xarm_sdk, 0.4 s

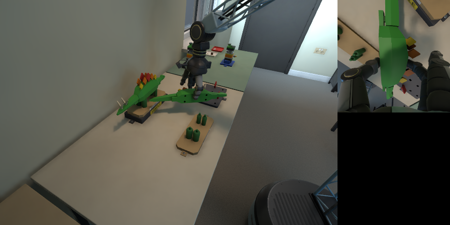R 768 -274 108, 4 7 -100, 31 -95 -6, 60, tips 0 -43 175, 30 103 173, 0 40 178, -30 95 177. Base. Camera 808 509 569, 8 -79 -61, -99 -12 2
arm.set_servo_cartesian([767.8, -274.1, 108.3, -176.8, -3.3, 17.7])
arm.set_gripper_position(338)
arm.move_thumb(0.0, -43.4, 175.0)
arm.move_index(30.3, 103.1, 173.4)
arm.move_middle(0.0, 40.4, 177.8)
arm.move_ring(-30.3, 94.7, 176.6)
base.move(0.0, 0.0, 0.0)

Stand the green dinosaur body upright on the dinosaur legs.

arm.set_servo_cartesian([767.8, -273.7, 125.6, -182.4, -2.9, 17.9])
arm.set_gripper_position(256)
arm.move_thumb(0.0, 1.1, 158.6)
arm.move_index(30.3, 108.3, 169.7)
arm.move_middle(0.0, -22.0, 145.8)
arm.move_ring(-30.3, 94.6, 176.7)
